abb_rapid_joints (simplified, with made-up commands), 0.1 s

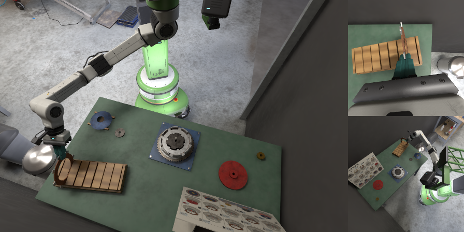R joints 89 63 -56 60 -118 70 -24, 748 -572 155, 53 -18 -83, -33 -94 0, 3. Torso joints 455. Base. Camera 1136 -158 970, -49 13 -86, 24 97 1
MoveAbsJ [89.4,62.7,-56.3,60.1,-117.5,69.8,-23.8], v10, fine, tool0;
g_MoveTo 3.5;
Set_torso [454.8];
Set_base [0.0,0.0,0.0];

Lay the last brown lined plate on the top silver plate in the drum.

MoveAbsJ [93.1,63.7,-56.5,66.8,-116.4,74.4,-20.6], v300, fine, tool0;
g_MoveTo 0.0;
